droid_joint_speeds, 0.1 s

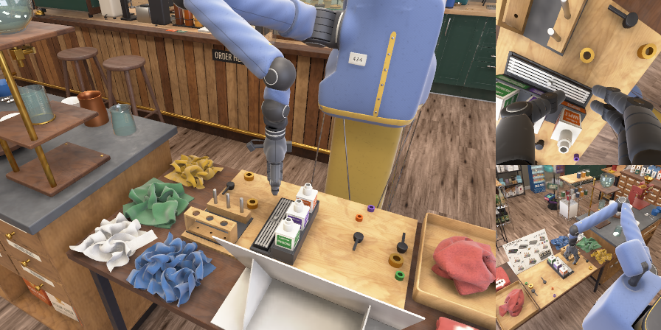R joints 115 35 -124 119 -64 10 -33, 653 -167 132, -3 2 -100, -92 -40 2, 46, tips 0 -35 177, 15 33 178, -15 33 178. Torso joints 644. Base. Camera 1486 165 803, -74 -38 -56, -45 89 -1

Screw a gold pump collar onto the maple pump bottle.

[-0.27, 0.34, 0.10, -0.06, -0.21, -0.33, -1.45, 0.70, 0.000, 0.000, 0.000, 0.000, 0.000, 0.000, 0.000, 0.000, 0.000, -0.028, 0.000, 0.000, 0.00]
